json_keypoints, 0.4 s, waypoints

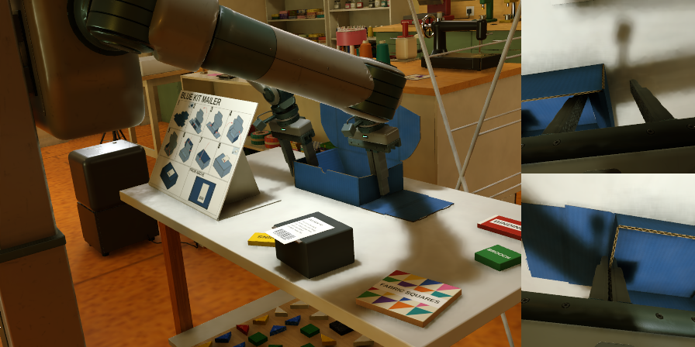R 717 -71 26, 18 1 -98, -7 100 0, 2. L 660 170 29, 26 1 -97, -7 100 0, 80. Base. Camera -246 -1100 516, 49 82 -29, 84 -54 -10
{"right": {"points": [695.7, -72.5, 144.2, 717.9, -82.2, 26.1, 716.3, -59.8, 26.2]}, "left": {"points": [628.3, 168.7, 144.6, 656.1, 220.4, 28.5, 663.1, 120.5, 29.0]}, "base": [0.0, 0.0, 0.000]}

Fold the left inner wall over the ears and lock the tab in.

{"right": {"points": [695.9, -72.8, 144.1, 717.9, -81.0, 26.0, 716.5, -61.1, 26.0]}, "left": {"points": [629.0, 164.7, 147.5, 659.4, 178.2, 31.6, 661.0, 155.7, 31.6]}}
